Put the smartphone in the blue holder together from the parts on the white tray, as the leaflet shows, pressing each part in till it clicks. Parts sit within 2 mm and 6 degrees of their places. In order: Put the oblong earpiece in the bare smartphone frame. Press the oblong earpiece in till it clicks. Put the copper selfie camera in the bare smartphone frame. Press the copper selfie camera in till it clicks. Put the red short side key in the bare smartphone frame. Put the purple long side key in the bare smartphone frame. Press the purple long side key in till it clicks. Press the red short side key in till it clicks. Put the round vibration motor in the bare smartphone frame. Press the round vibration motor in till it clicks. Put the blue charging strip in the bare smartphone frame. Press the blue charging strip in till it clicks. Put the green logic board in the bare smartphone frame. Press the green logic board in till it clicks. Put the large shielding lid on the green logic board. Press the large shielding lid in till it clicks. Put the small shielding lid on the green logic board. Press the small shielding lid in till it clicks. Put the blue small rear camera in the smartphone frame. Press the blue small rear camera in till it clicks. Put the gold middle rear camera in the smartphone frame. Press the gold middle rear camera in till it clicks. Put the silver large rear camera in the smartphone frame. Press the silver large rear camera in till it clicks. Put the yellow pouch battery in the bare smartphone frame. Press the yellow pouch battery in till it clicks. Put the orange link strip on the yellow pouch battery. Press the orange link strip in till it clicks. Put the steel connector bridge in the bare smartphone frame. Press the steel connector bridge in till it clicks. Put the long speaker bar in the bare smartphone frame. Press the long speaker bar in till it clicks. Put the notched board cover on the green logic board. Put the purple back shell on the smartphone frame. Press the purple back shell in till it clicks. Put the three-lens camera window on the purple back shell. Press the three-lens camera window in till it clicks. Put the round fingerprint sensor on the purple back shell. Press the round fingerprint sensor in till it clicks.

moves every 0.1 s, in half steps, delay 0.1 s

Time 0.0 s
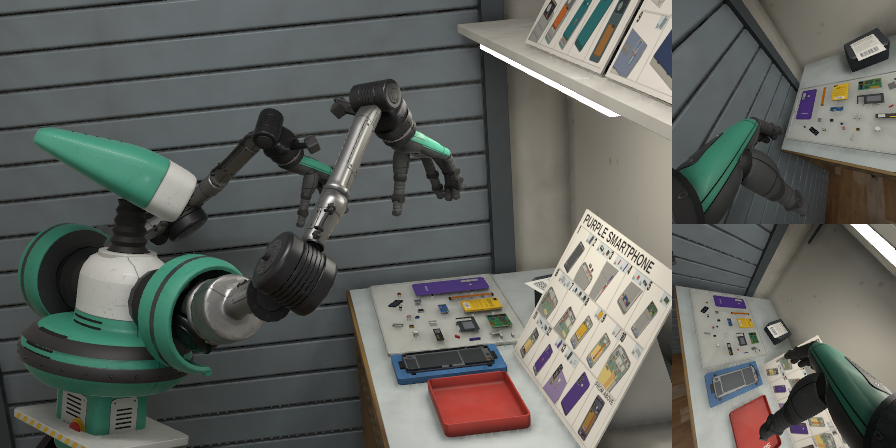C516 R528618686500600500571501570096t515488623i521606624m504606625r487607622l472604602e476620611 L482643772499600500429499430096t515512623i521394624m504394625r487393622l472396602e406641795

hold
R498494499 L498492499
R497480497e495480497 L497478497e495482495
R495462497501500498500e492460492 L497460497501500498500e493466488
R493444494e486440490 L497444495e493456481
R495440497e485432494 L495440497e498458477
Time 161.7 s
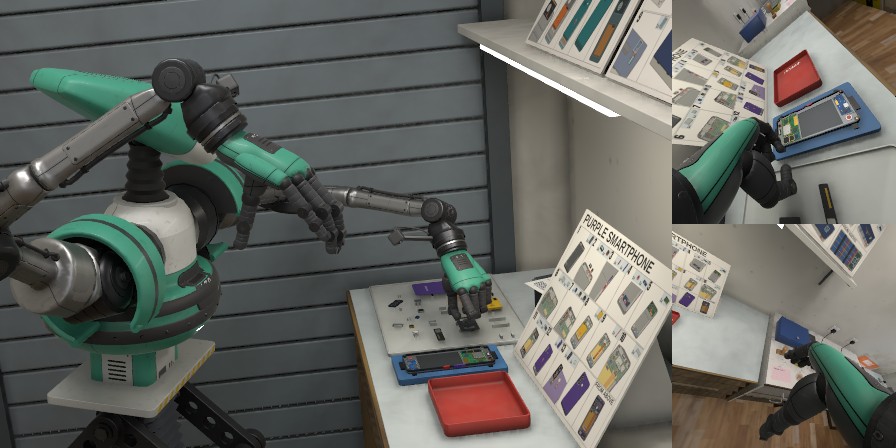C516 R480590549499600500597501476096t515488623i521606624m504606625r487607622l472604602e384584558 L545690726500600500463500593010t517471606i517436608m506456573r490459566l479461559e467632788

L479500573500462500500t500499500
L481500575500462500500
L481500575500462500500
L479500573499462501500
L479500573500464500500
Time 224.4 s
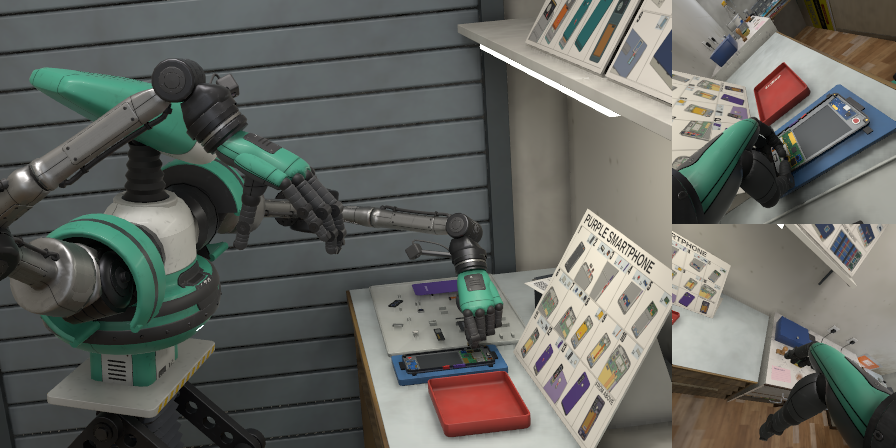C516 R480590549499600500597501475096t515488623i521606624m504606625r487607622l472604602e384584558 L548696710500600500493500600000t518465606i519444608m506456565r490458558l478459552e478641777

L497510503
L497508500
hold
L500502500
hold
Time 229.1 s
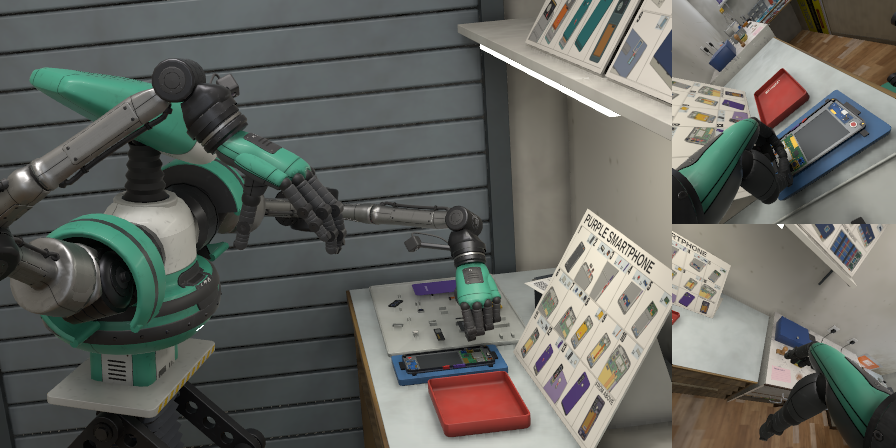C516 R480590549499600500597501475096t515488623i521606624m504606625r487607622l472604602e384584558 L547693710500600500497500600000t517461607i519448608m506457574r490460566l479461559e479640777

L501526499499500499500m500500497l500500497
L500520500t500498499m500500497r500500497
L497514500m500500497r499499498l500499498
L500510500
L500510500t500497498i500503498
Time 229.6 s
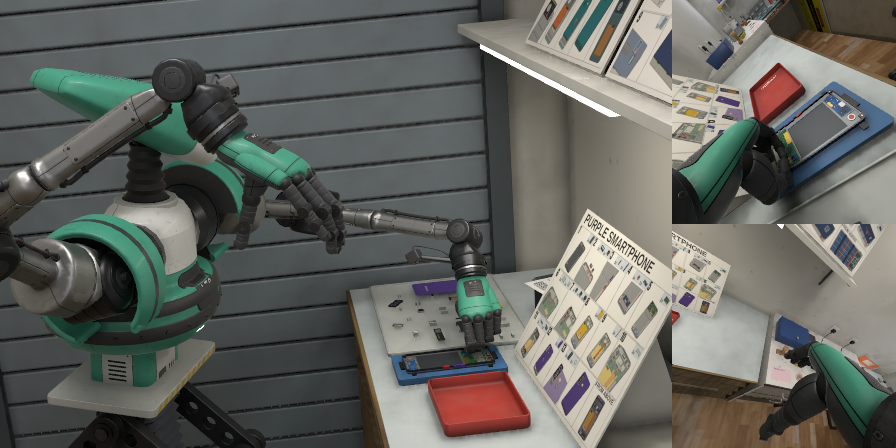C516 R480590549499600500597501475096t515488623i521606624m504606625r487607622l472604602e384584558 L547699710500600500497500600000t518461606i520449608m507456569r490459561l478460555e479642777

Lt500496498m500499498r500499498l501500499
Lm500500497l501500498
Lm500500497r500499497l500499498
Lm500500498
hold
L500498500l501500499
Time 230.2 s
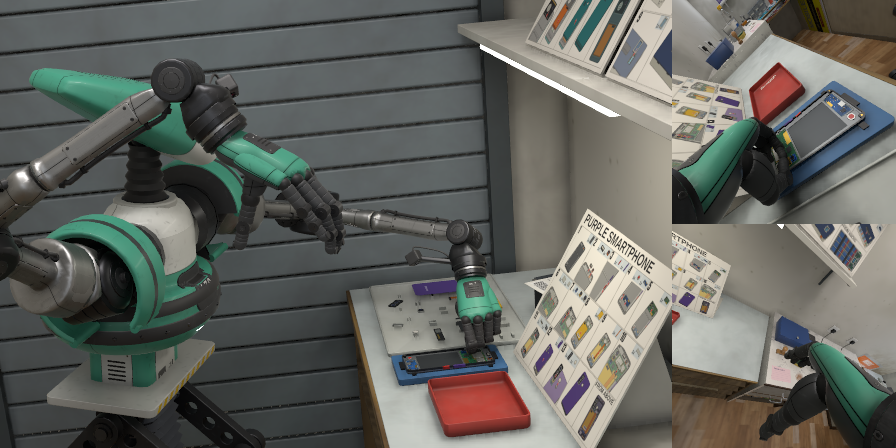C516 R480590549499600500597501476096t515488623i521606624m504606625r487607622l472604602e384584558 L547699710500600500497500600000t517461605i519450607m507456565r490458558l478459553e479642777

L500488500
L500476500t501496499
L500466500m500500499r500499499
L499466501
L499472501
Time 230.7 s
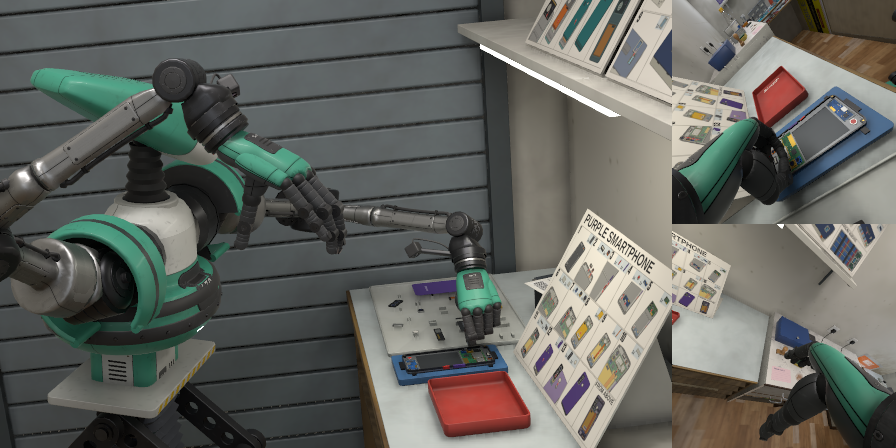C516 R480590549499600500597501475096t515488623i521606624m504606625r487607622l472604602e384584558 L547694710500600500497500600000t517460606i519449607m507456565r490458557l479459552e479641777

L500482500
L500492500
hold
Lt500498499i500502499m500500501r500501501l500500501
L500498503500498500500m500500502
L496496513500492500500t500501500i500498500r500501502l500500502
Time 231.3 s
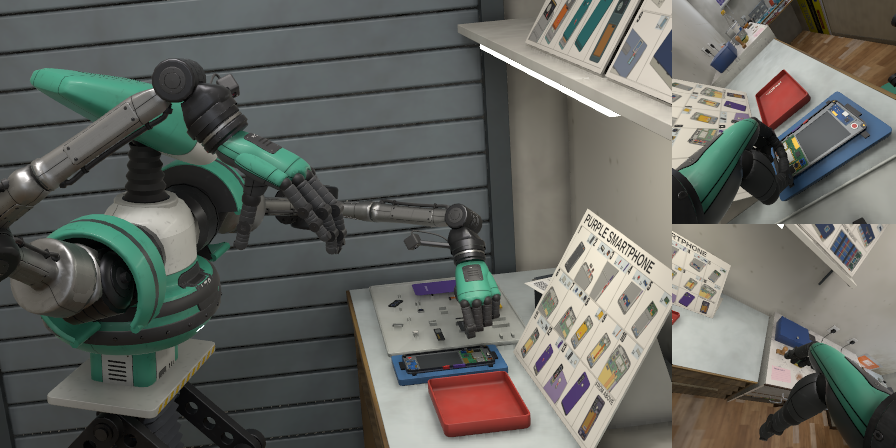C516 R480590549499600500597501476096t515488623i521606624m504606625r487607622l472604602e384584558 L547691710500600500497500600000t517460606i519449608m507456565r490458558l479459552e479640778

L493494526500484500500t500507501i499492500m500500504r500501504l500500503
L489496542499472501500t500509501i499488500l500501504
L484496553499464501500t500508501m500502505
L482498562500460500500t500504499i499495500m500502504r500500502
L480498566500460500500t500501499m499500505r500500502l500500502
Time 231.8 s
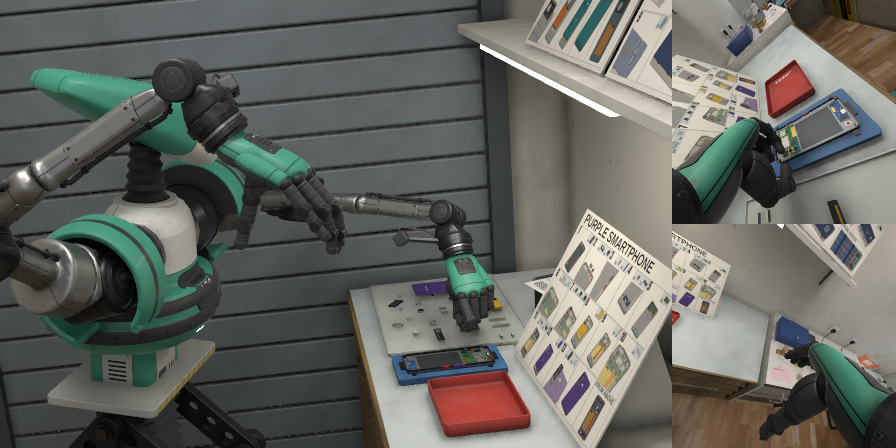C516 R480590549499600500597501476096t515488623i521606624m504606625r487607622l472604602e384584558 L545690719500600500475500597007t517469607i518437608m507457571r490459562l478460557e472636784

L482500567500460500500r500500502
L482500567500460500500m500499501r500500502
L482500567500460500500m500499500r500500502l501501501
L481500569499460501500
L482500567499460501500
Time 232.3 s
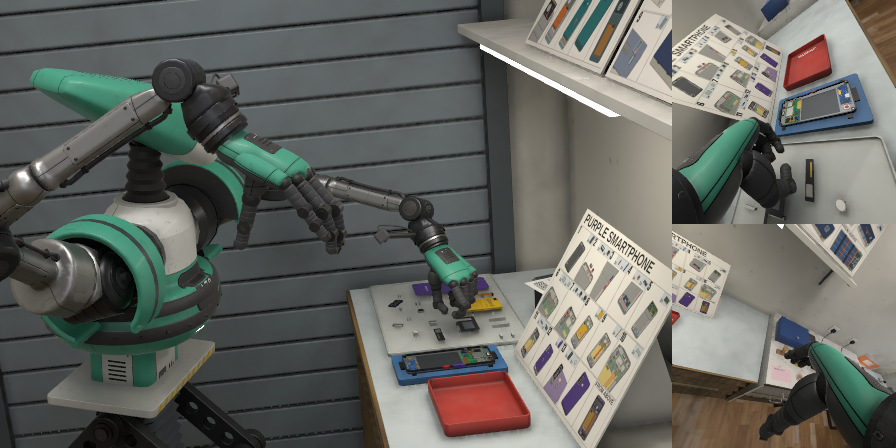C516 R480590549499600500597501476096t515488623i521606624m504606625r487607622l472604602e384584558 L540690737500600500443500582008t517469606i518436608m506457574r490459565l478460559e457625794

L482500567500460500500
L482502567500460500500
L481502569500460500500
L482502567500458500500e458464505
L480502566501460501500
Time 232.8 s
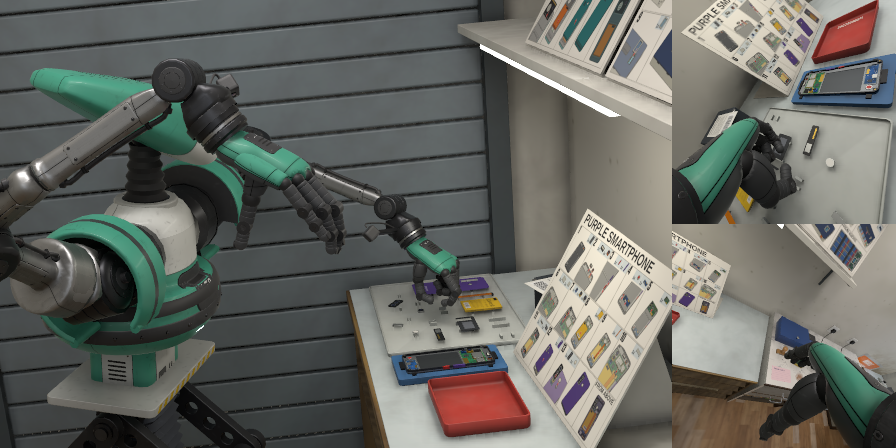C516 R480590549499600500597501476096t515488623i521606624m504606625r487607622l472604602e384584558 L535690754500600499418501557008t517469606i518436608m506456574r490459566l479461559e445612798

L482502567500460500500
L482506567499460501500
L483508566500460500500
L484510562501460501500
L485512552501460501500
